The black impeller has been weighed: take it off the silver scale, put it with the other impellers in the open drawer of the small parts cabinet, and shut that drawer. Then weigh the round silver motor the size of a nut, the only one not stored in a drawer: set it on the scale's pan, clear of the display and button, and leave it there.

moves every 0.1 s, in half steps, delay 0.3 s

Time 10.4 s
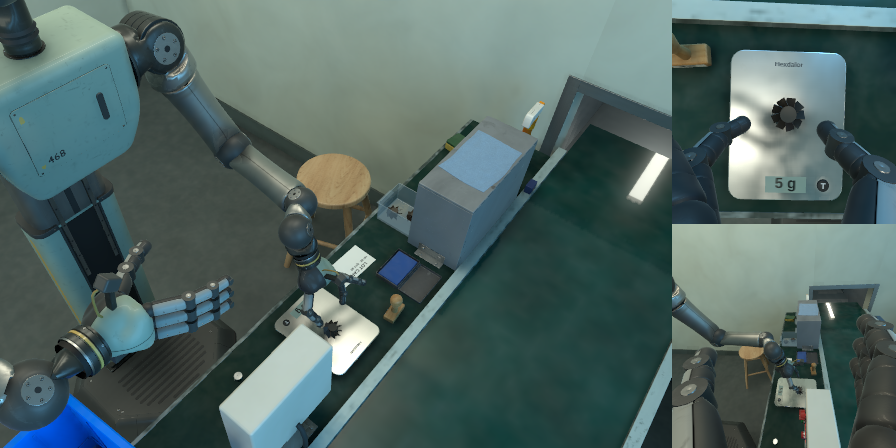C549 R451655369552515584585499448126t500425645i523574647m500574647r477574647e343666339 L503784435534590471434500424063t500541645i523398629m500460647r477398629e440738526

L502524492m500502500e499500496
L504534489t500492499i500502502m500512498r500502502
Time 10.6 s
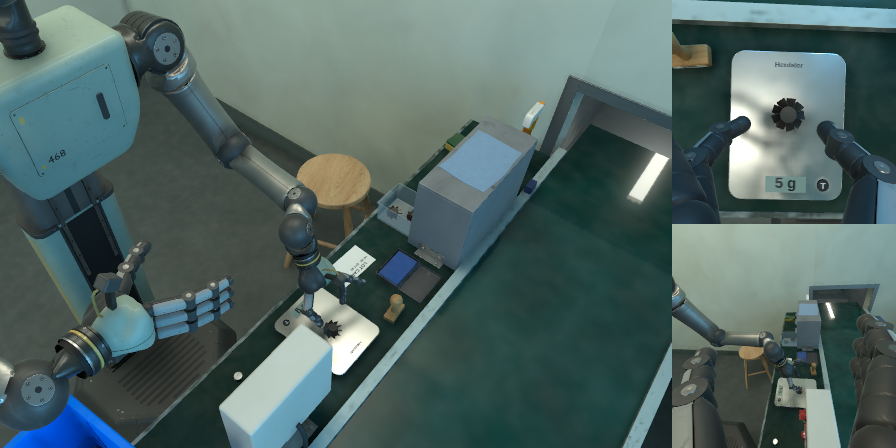C549 R451655370552515584585499448126t500425645i523574647m500574647r477574647e343666339 L503784435534590471434500424063t500541645i523398629m500460647r477398629e439738525

L504538489t500499500i500499500m500501500r500499500
L504536495t500495499i500501500m500507499r500501500
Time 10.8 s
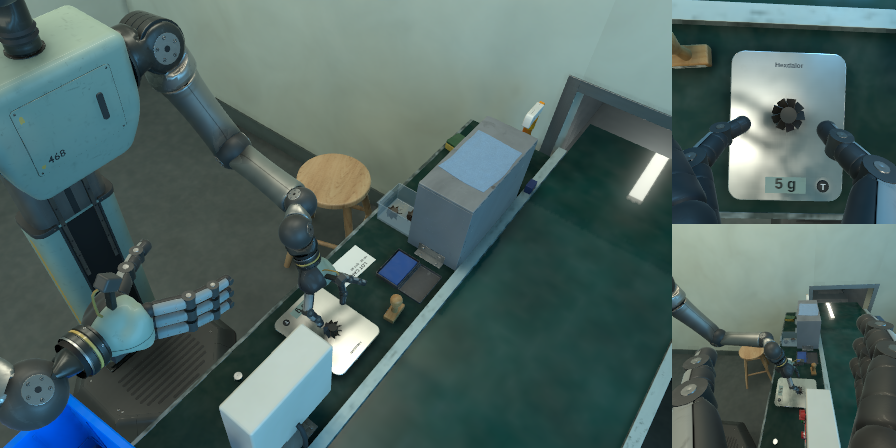C549 R451655370552515584585499448126t500425645i523574647m500574647r477574647e343666339 L503785435534590471435500424063t500541645i523398629m500460647r477398629e439738525

L501532498t500501500i500500499m500496501r500500499
L499526502i500499499r500499499
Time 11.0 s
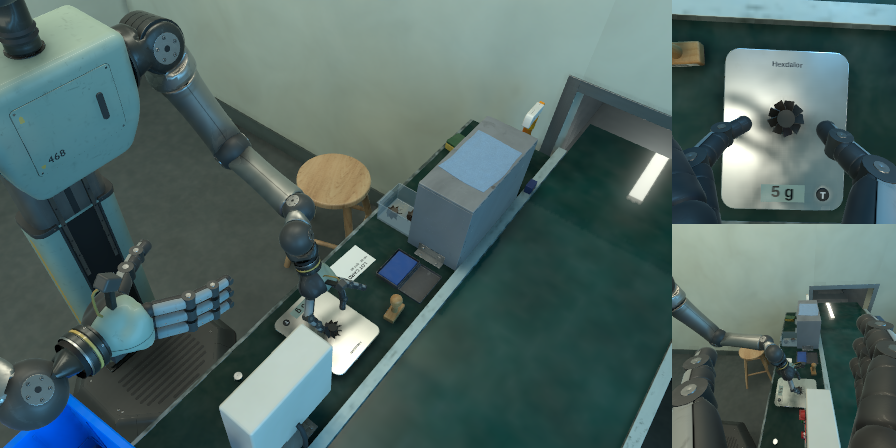C549 R450655370552515584585499448126t500425645i523574647m500574647r477574647e343666339 L503789433534590472435500424059t500540645i523398629m500463646r477398629e440738525

L499522502i500498498r500498498
L499512502
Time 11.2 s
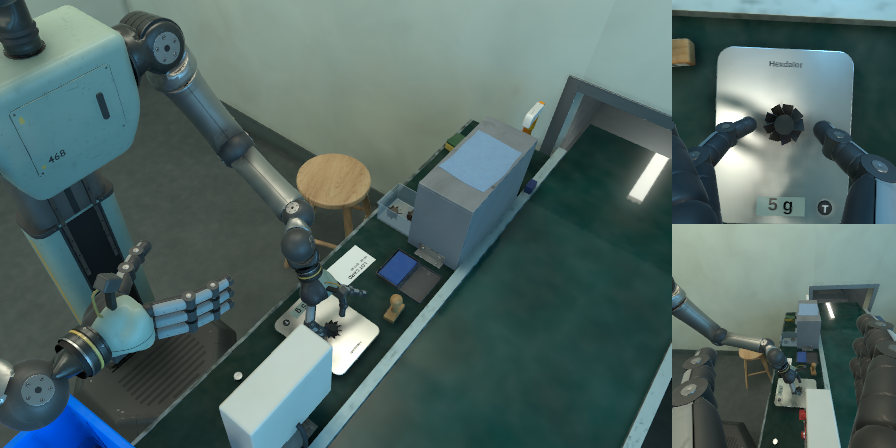C549 R451655369552515584585499448126t500425645i523574647m500574647r477574647e343666339 L504793432534590472435501424054t500538645i523398630m500466646r477398630e441737526

Li500496496r500496496
Li500496496r500496496
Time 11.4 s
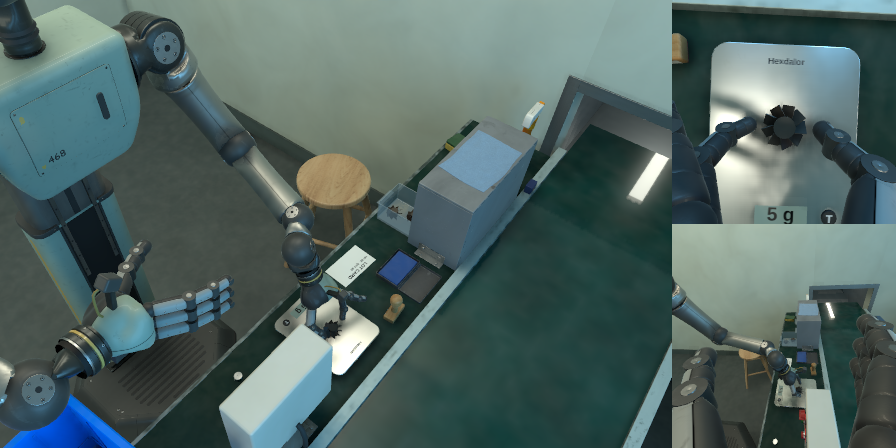C549 R451655370552515584585499448126t500425645i523574647m500574647r477574647e343666339 L504797432534590472435501424055t500537645i523401632m500465646r477401632e442737526

Li500496496r500496496
hold
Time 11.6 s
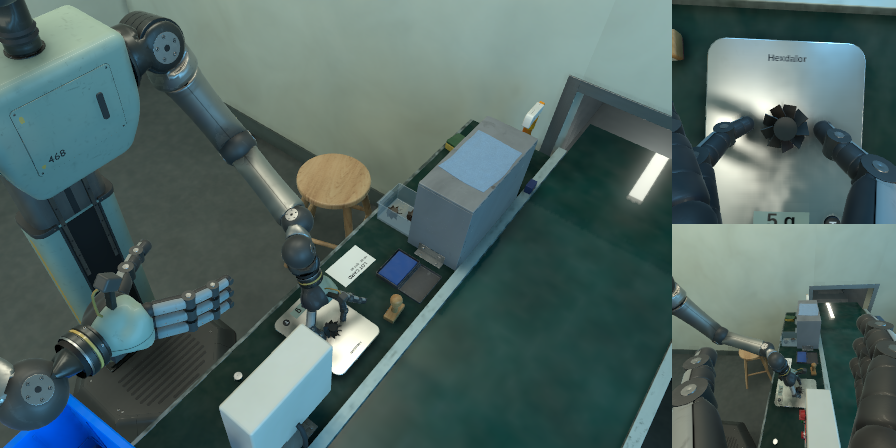C549 R451655370552515584585499448126t500425645i523574647m500574647r477574647e343666339 L504798432534590472435500424057t500538645i523401632m500464647r477401632e442736527

hold
L497498501
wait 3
Lt500497500m500504500
Lt500495500m500505500
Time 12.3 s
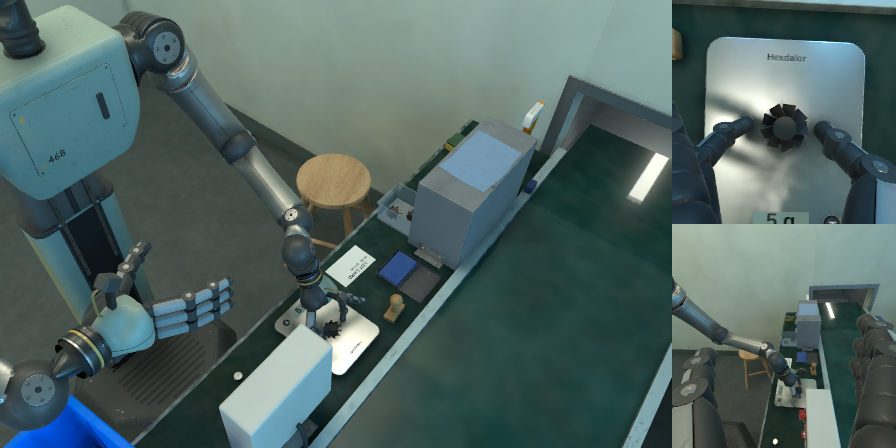C549 R451655370552515584585499448126t500425645i523574647m500574647r477574647e343666339 L504798432534590472435500424057t500538645i523401633m500463647r477401633e442737527

Lm500505500
Lt500495500m500505500
Lt500495500m500505500
Lt500495500m500505500
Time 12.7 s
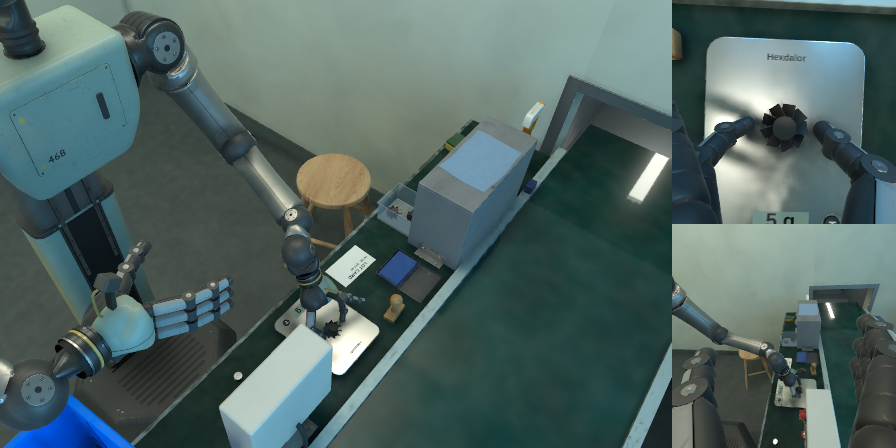C549 R451655370552515584585499448126t500425645i523574647m500574647r477574647e343666339 L504798432534590472435500424053t500536645i523401633m500466647r477401633e442737527

Lt500495500m500505500
Lt500499500i500496497m500502500r500496497
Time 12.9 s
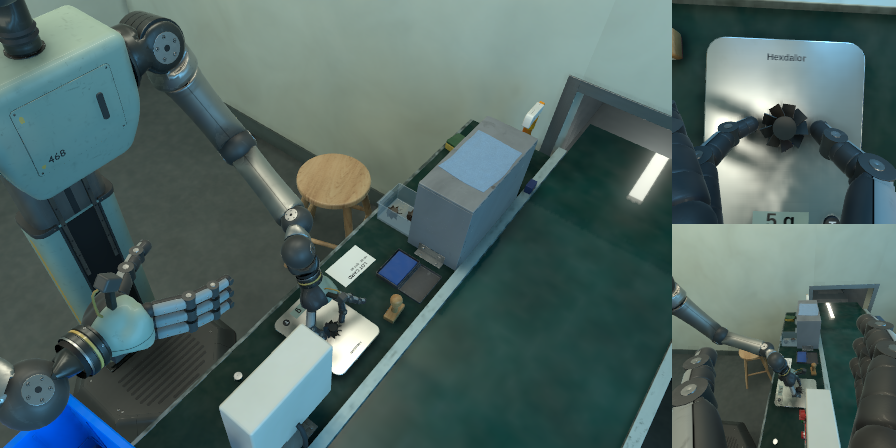C549 R451655370552515584585499448126t500425645i523574647m500574647r477574647e343666339 L504798432534590472435500424048t500534645i523401633m500468647r477401633e442737527

Lt500497499i500497498m500507498r500497498
Lt500493498i500501501m500512496r500501501
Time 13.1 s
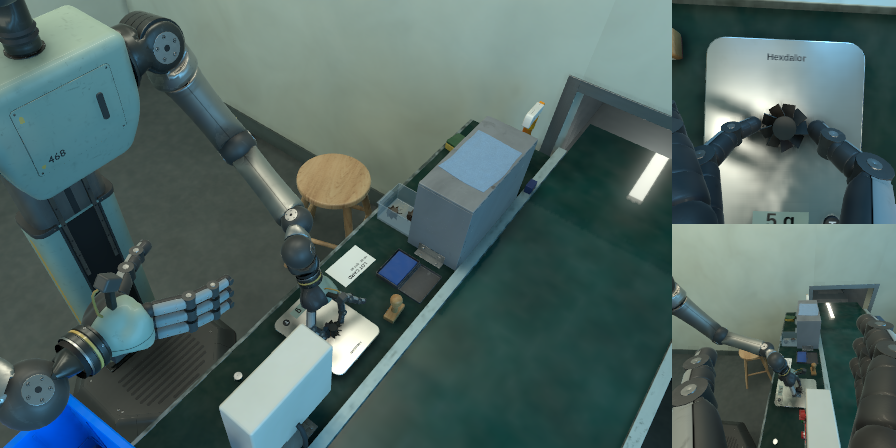C549 R451655370552515584585499448126t500425645i523574647m500574647r477574647e343666339 L504798432534590472435500424043t500532645i523401633m500471647r477401633e442737527

Lt500491498i500506505m500514496r500506505
Li500508506r500508506
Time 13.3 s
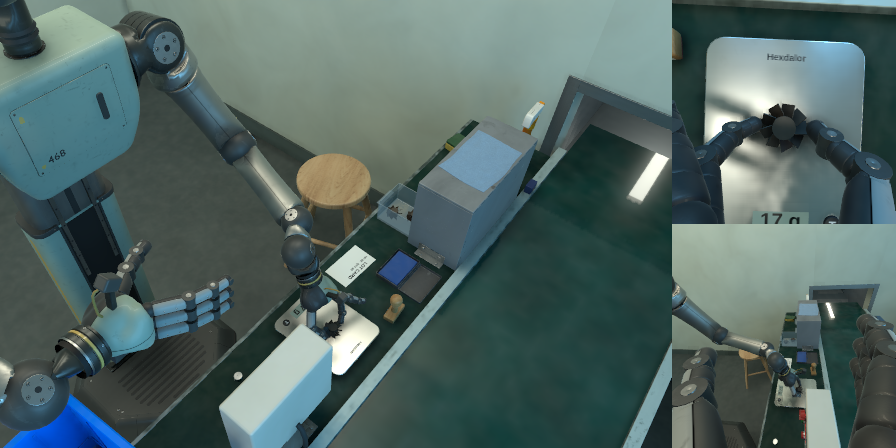C549 R451655370552515584585499448126t500425645i523574647m500574647r477574647e343666339 L504798432534590472435500424042t500531645i523401633m500471647r477401633e442737527

L499492502t500491498i500508506r500508506
L499480504i500506504r500506504
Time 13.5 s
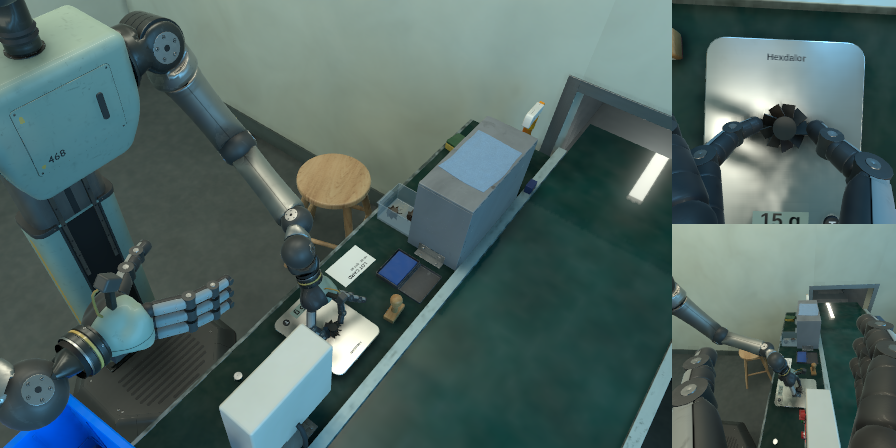C549 R451655370552515584585499448126t500425645i523574647m500574647r477574647e343666339 L504798432534590472435500424041t500531645i523399631m500472647r477399631e442737527

L499466504499500502500i500507504r500507504
L500452506e494504487
